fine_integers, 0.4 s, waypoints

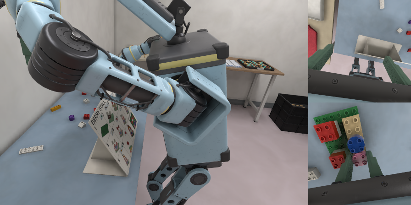R 406 -587 53, 1 0 -100, -100 -4 -1, 30. L 463 182 500, 0 0 -100, 2 -100 0, 110. Base. Camera 128 744 681, -1 -88 -47, -99 -4 9
40579,-58713,5256,-22665,21710,-113,2968,46340,18172,50031,31402,311,-29,11000,0,0,0

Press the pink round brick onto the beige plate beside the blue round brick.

40456,-58730,5255,-22681,21691,-101,4469,46444,17994,50123,31415,310,-27,11000,-8,-10,3
